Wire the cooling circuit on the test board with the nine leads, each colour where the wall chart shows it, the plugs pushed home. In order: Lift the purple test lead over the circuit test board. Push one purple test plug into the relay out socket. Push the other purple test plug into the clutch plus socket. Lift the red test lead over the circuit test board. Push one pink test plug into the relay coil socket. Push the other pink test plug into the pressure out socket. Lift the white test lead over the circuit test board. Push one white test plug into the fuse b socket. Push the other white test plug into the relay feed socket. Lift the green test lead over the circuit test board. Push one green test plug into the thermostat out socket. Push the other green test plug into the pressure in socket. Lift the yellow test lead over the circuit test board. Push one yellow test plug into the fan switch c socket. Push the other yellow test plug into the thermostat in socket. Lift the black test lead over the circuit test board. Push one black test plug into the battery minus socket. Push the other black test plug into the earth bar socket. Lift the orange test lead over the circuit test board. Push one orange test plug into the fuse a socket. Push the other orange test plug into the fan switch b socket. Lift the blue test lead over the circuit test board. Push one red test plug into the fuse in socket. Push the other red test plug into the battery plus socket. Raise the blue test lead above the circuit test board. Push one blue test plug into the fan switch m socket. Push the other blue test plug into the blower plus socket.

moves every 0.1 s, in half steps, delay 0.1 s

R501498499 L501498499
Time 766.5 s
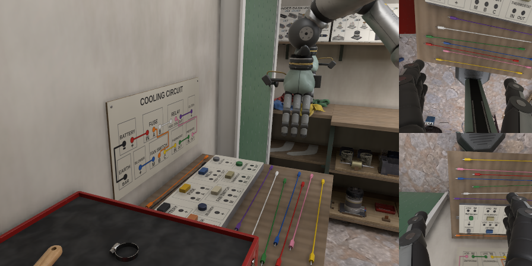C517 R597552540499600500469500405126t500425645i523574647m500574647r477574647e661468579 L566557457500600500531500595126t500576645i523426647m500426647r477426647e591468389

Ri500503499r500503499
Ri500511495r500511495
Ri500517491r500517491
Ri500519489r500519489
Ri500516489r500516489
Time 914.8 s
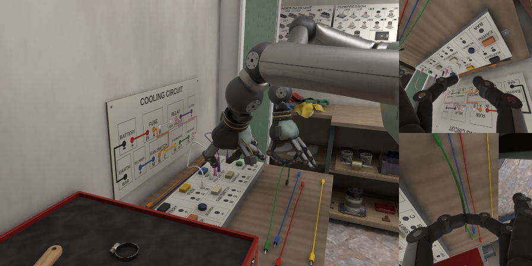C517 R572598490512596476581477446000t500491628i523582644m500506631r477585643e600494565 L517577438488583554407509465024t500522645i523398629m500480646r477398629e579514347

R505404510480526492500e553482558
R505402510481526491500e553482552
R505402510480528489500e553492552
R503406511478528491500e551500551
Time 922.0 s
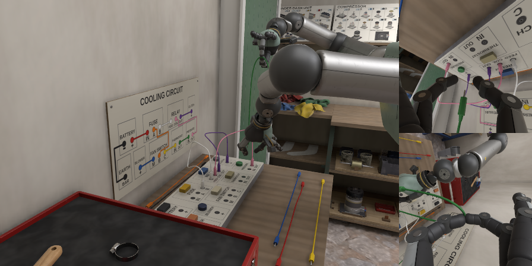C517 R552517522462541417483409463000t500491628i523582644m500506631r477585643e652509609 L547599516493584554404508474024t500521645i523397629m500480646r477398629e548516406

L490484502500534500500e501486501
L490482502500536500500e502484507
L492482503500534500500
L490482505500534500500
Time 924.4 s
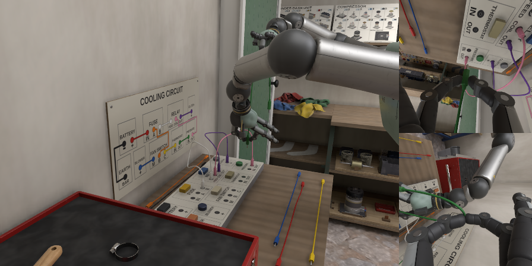C517 R552517523462541417483409463000t500491628i523582644m500506631r477585643e652509609 L544590523522583551404508528005t500512645i523398630m500489647r477398630e549509416

R500534497 L501524496500470500500t500477486i500506505m500536476r500506505
R500536497 L500528497503466500500t500476487i500506505m500537476r500506505
R499532499 L501528499504464501500i500507505r500507505e497522486
R499528499 L500526497503464500500i500507505r500506505
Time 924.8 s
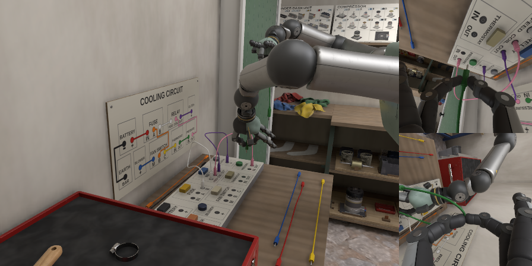C517 R552525523462541417483409463000t500491628i523582644m500506631r477585643e652511609 L544596523510583555401508506003t500511644i523405636m500489646r477406636e548514413

R500528497 L503528497503464500500
R500532497 L503532497501464501500i500505503r500503502
R499532499 L501532499501466501500
R499536499 L503536500503466500500
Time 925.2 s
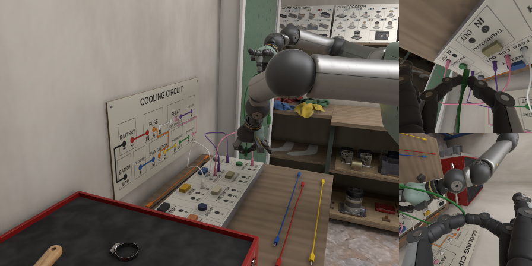C517 R551531523462541417483409463000t500491628i523582644m500506631r477585643e652514610 L543602523494582557403508478003t500511644i523413641m500489646r477413641e548519411

R500540497 L503540500503468500500i500504502r500498499
R501546496e497508500 L501546499501472501500
R500544497 L501546499501484501500
R501538499 L501540499i500503502m500537475
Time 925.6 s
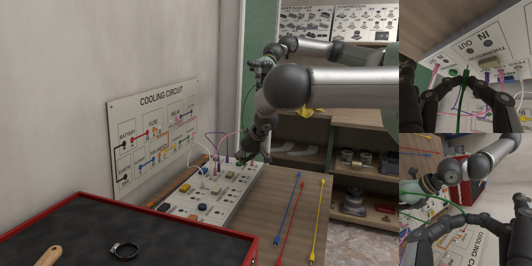C517 R551541523462541417483409463000t500491628i523582644m500506631r477585643e652516610 L543612523482581555410508458003t500511644i523417643m500489646r477412641e547526414

R503522497 L500522497
hold
Li500500499
hold
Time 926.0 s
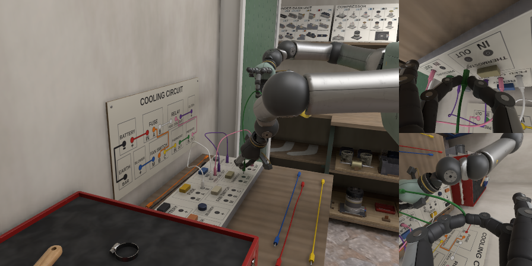C517 R550545523462541417483409463000t500491628i523582644m500506631r477585643e653518610 L543616523481581555410508457003t500511644i523419644m500490646r477412640e548530415

hold
Li500503501
hold
R501502496 L501500496
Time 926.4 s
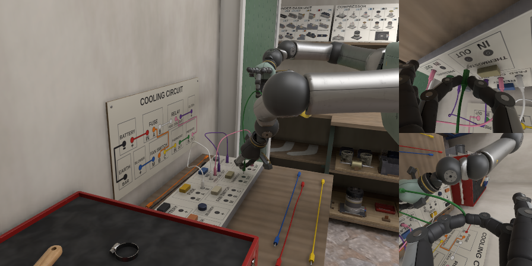C517 R551545523462541417483409463000t500491628i523582644m500506631r477585643e653518610 L543616523481581555410508457003t500511644i523420644m500490646r477412640e548530415

R501506496 L503506491501500496500e498500493
R503510497 L502510489501500493500
R503510497 L500508494501500496500
R500508497 L500508500
